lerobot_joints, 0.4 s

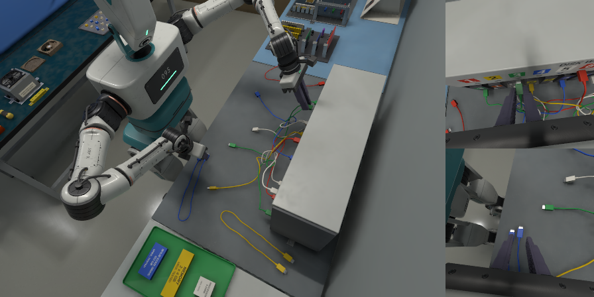R joints 112 52 -123 140 90 -50 -9, 288 -108 63, -1 34 -94, 100 4 0, 30. L joints 115 36 -113 93 89 -67 58, 603 190 184, 43 0 -90, 2 -100 1, 16. Torso joints 321. Base. Camera 712 -481 968, -33 41 -85, 88 46 -13
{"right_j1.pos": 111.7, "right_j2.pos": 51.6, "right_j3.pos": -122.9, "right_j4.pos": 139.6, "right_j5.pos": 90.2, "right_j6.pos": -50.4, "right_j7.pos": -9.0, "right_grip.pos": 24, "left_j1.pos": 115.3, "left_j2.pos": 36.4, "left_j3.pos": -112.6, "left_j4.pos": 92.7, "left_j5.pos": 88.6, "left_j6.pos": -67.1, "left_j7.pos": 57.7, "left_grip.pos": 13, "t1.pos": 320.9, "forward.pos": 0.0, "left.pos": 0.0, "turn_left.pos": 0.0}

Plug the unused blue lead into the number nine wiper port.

{"right_j1.pos": 111.0, "right_j2.pos": 51.6, "right_j3.pos": -123.3, "right_j4.pos": 139.6, "right_j5.pos": 88.9, "right_j6.pos": -49.8, "right_j7.pos": -8.6, "right_grip.pos": 24, "left_j1.pos": 115.4, "left_j2.pos": 36.4, "left_j3.pos": -112.7, "left_j4.pos": 93.0, "left_j5.pos": 88.2, "left_j6.pos": -67.2, "left_j7.pos": 58.0, "left_grip.pos": 0, "t1.pos": 321.0, "forward.pos": 0.1, "left.pos": 0.0, "turn_left.pos": 0.0}
